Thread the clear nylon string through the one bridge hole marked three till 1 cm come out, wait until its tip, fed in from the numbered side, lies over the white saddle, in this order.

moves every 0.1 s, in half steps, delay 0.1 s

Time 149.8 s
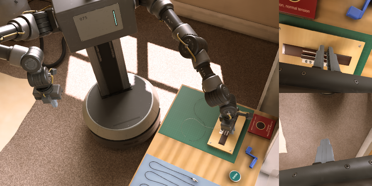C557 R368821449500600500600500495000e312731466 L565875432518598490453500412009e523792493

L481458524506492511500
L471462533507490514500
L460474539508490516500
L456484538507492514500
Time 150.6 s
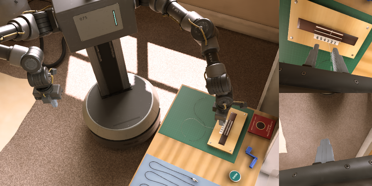C557 R368821449500600500600500495000e312731466 L553866443506600497461500408033e535779501

L492500503
L498500501
L498500501501500502500
hold
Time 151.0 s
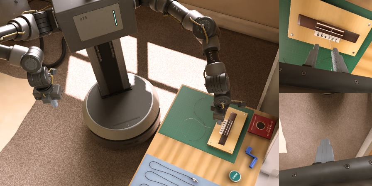C557 R368821449500600500600500495000e312731466 L552866443505600497461500408033e537778503

hold
hold
hold
hold
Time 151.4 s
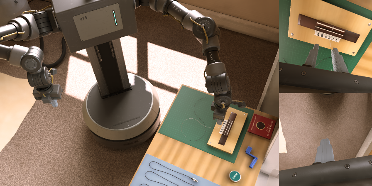C557 R368821449500600500600500495000e312731466 L552866443505600497461499408033e537778503

hold
hold
hold
hold
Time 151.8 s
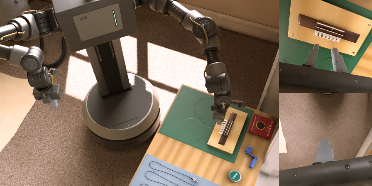C557 R368821449500600500600500495000e312731466 L552866443505600497461499408033e537779503

hold
hold
hold
hold
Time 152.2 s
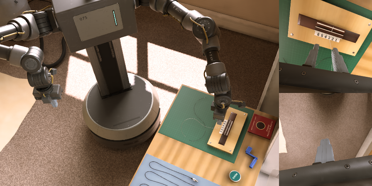C557 R368821449500600500600500495000e312731466 L552866443505600497461499408033e537779503

hold
hold
hold
hold
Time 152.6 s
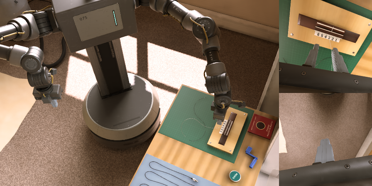C557 R368821449500600500600500495000e312731466 L552866443505600497461499408033e537779503

done
